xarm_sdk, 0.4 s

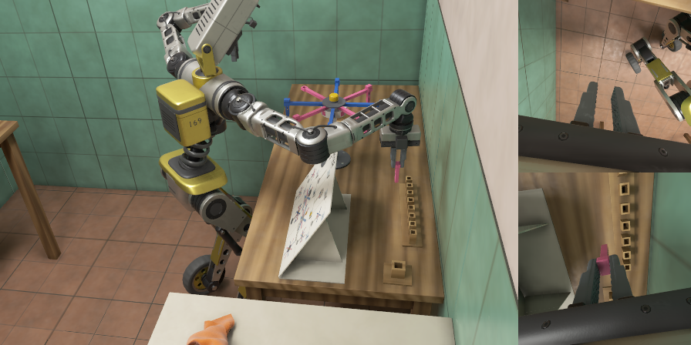R 359 -569 221, 0 0 -100, 80 -61 1, 15. L 304 276 316, 0 0 -100, -73 -69 0, 20. Base. Camera -673 -1497 1165, 41 71 -58, 83 -55 -8
right.set_servo_cartesian([359.3, -569.5, 220.8, 179.6, 0.1, 52.7])
right.set_gripper_position(115)
left.set_servo_cartesian([304.1, 275.9, 316.3, 179.8, 0.1, -46.6])
left.set_gripper_position(154)
base.move(0.0, 0.0, 0.0)

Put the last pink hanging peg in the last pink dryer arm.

right.set_servo_cartesian([371.3, -473.8, 287.3, 179.9, -0.1, 60.3])
right.set_gripper_position(0)
left.set_servo_cartesian([304.3, 276.0, 316.3, 179.8, 0.1, -46.6])
base.move(0.1, 0.0, 0.0)
